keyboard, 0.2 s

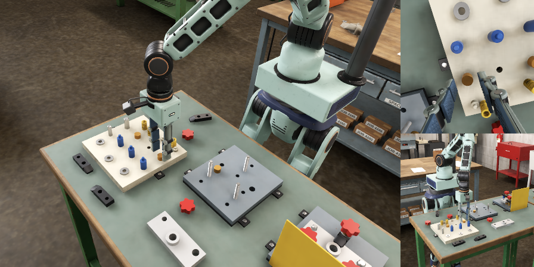R -70 623 659, 0 100 0, -67 0 74, 40. Base. Camera 1543, 4 65 76, 100 -7 0

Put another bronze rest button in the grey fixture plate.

> f10
